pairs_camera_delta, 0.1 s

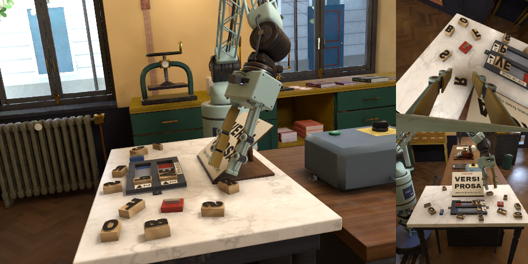R 71 77 849, -36 93 -4, -51 -16 85, 68. Base. Camera 356, -8 -97 -23

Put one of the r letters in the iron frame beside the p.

position x=+0 y=+4 z=+1 rotation rx=+0.0 ry=+0.0 rz=-0.1
